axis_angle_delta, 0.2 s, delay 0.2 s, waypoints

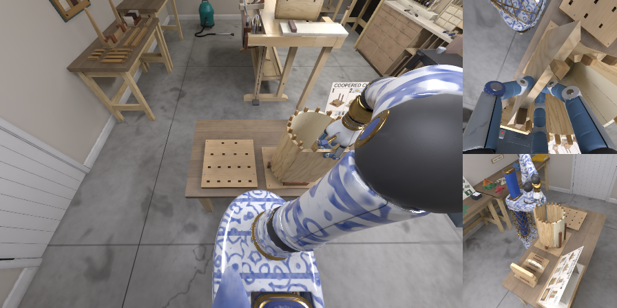R 326 -197 378, 2 1 -100, 100 2 2, 5, tips 0 -19 146, 3 4 145, -7 4 144. Base. Head 0 58. Camera 9 151 861, 53 0 -85, 0 -100 0

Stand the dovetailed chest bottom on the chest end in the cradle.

position: 0.5 -2.5 0.0; rotation: 0.00 -1.00 0.00 0.5; gripper: 2.0; thumb: 0.0 2.5 -1.5; index: -2.6 -1.7 -2.6; middle: 2.7 -1.5 -2.2
base: 0.0 0.0 0.0
